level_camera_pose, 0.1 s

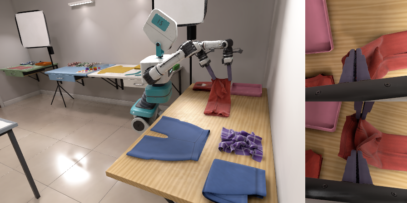R 444 422 1417, 44 88 -20, -43 1 -90, 2. L 549 424 1368, 13 99 -7, -43 0 -90, 3. Base. Camera 1369, -3 38 92, 100 8 0
R611605604544588480457501410002 L637606592513599493457500410003 B500500500

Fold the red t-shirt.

R610599605544588480459500409000 L636600593513599495459500409005
